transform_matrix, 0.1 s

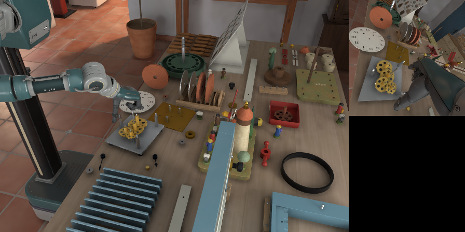R 565 -207 963, 1 0 -100, 57 82 1, 71, tips 15 -12 123, 15 103 125, 6 44 74, -10 41 66, -22 39 59. Base. Camera 952 -995 1622, -21 76 -62, 97 25 -2
matrix: -0.821 0.571 0.007 0.565 0.571 0.821 0.002 -0.207 -0.005 0.006 -1.000 0.963; gripper: 0.071; thumb: 0.015 -0.012 0.123; index: 0.015 0.103 0.125; middle: 0.006 0.044 0.074; ring: -0.010 0.041 0.066; little: -0.022 0.039 0.059
base: 0.000 0.000 0.000

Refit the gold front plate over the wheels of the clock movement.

matrix: -0.751 0.660 0.026 0.571 0.660 0.749 0.054 -0.194 0.016 0.057 -0.998 0.978; thumb: 0.015 -0.013 0.123; index: 0.016 0.106 0.124; middle: 0.006 0.044 0.075; little: -0.021 0.039 0.059
